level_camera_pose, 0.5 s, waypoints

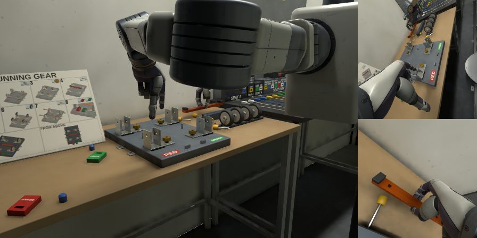R 120 297 1398, 0 100 1, -62 0 78, 22, tips 15 27 124, 23 64 125, 6 64 125, -10 40 60, -21 39 55. L -61 162 722, 0 100 0, -13 0 -99, 72, tips 15 12 123, 15 -105 123, 6 -44 74, -10 -41 66, -21 -39 60. Base. Camera 1164, -1 25 97, 100 2 0
R530574600500600501438500578022t500500500i500500500m500500500r500500500l500500500 L485541430500600500487500401072t500500500i500500500m500500500r500500500l500500500 B500500500

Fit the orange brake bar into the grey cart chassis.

R518554573500600501438499578008t503529489i498485495m500487494r500501497l500500498 Li501500500
